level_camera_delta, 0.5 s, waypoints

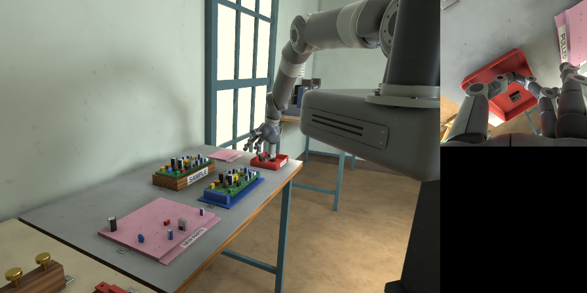R 200 396 1256, -14 96 24, -47 -27 84, 0, tips 0 -12 175, 30 99 175, 0 12 176, -30 99 175. Base. Camera 419, 0 26 96, 100 -1 0

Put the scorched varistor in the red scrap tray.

R500500500500500500516t500491500i500510494m500508501r500511494 B500500500
